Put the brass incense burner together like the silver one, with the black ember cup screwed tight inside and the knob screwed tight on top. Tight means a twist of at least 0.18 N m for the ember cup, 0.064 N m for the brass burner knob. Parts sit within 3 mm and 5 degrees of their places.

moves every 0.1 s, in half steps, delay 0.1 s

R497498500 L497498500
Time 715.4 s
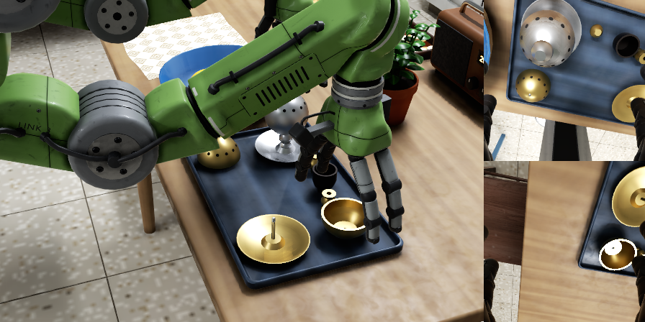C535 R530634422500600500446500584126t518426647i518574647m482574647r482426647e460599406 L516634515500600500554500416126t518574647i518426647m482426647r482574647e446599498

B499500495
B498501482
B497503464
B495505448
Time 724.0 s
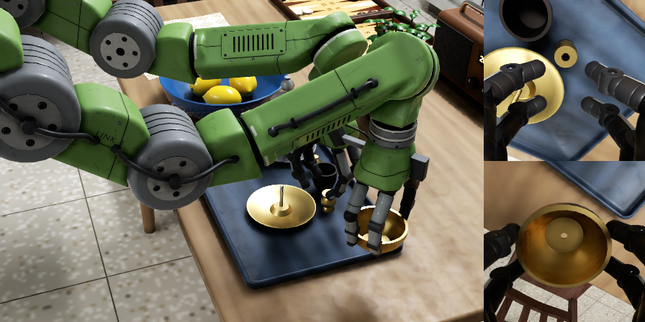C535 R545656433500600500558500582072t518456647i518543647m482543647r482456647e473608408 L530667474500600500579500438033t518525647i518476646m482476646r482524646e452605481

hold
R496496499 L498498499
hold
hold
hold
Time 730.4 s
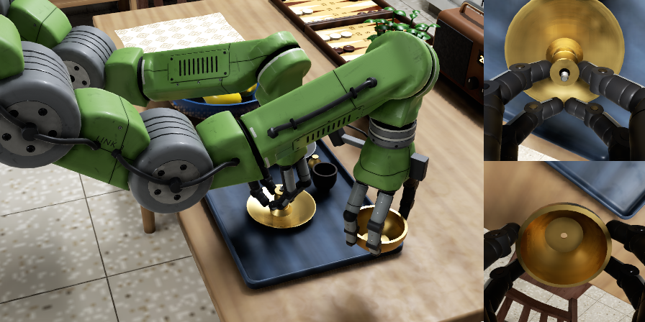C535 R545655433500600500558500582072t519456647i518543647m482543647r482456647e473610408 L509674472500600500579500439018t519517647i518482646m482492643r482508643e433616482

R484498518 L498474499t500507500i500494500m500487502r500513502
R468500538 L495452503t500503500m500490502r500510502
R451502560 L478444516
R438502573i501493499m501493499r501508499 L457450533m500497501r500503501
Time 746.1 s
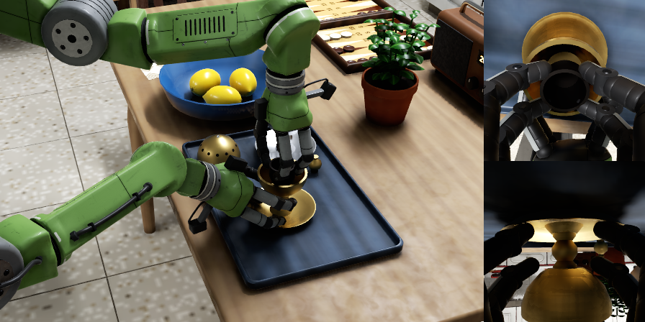C535 R509677473570558543448500585051t519467647i518533647m482532647r482467647e418631387 L512660476500600500532500405022t519519645i518481645m482481645r482519645e436601483

L504502501500622500500
L502500501500596500500
Rt500502500 L502500501500550500500
hold
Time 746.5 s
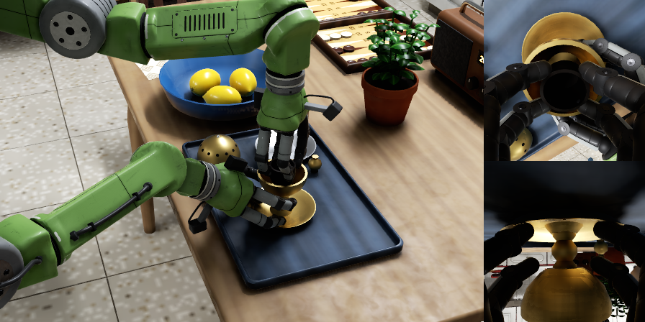C535 R509677474570558543448500585051t519467647i518533647m482532647r482467647e418631387 L512660476500600500455500411022t519519645i518481645m482481645r482519645e436598483

L502500501500502500500
hold
Ri500508501
L502502501500498500500t500494498i501509497m501509497r501491497
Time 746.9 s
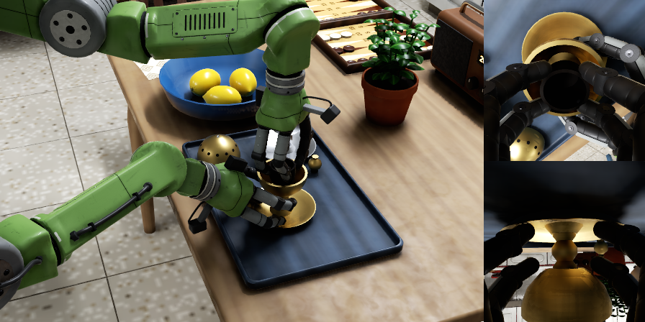C535 R509677473570558543448499586050t518467647i518533647m482532647r482467647e418631387 L512660476500600500448500414022t519519645i518481645m482481645r482520645e436597483

Lt500501500i500501500m500501500r500499500
L500502500500496500500i500499500m500499500r500501500
L500502500500492500500t500501500i500498500m500498500r500501500
L500502500500480500500t500502500i500498500m500498500r500502500
L500502500500460500500t500503500i500497500m500498500r500502500
L500500500500432500500t500507500i500493500m500493500r500507500
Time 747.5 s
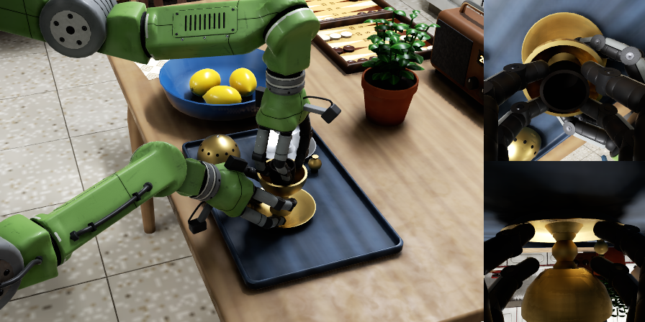C535 R509677473570558543448499586050t518467647i518533647m482532647r482467647e418631386 L512660476500600500454500411027t519522645i518479645m482478645r482522646e436598483

L500498500500404500500t500506501i500491501m500492501r500508501
Rt501500499 L500498500500386500500i500494501
L499500502500380500500m500497501r500503501
L499500502500378500500t499501500
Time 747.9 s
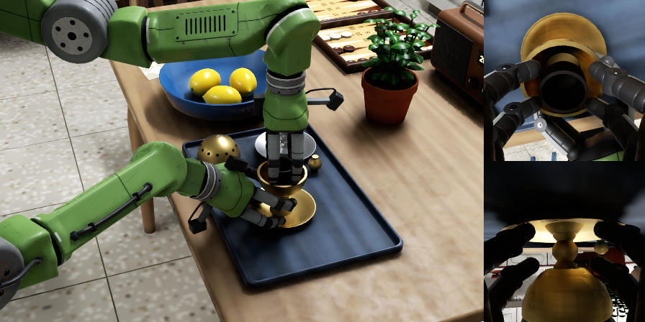C535 R509677473570558543448499586050t518467647i518534647m482532647r482467647e418631386 L512660475500600500513500401041t519528646i518471646m482471646r482529646e436600483

L499500502500376500500
L498500499500376500500
Rt501500501 L498498499500376500500e500512500
L500498500500378500500
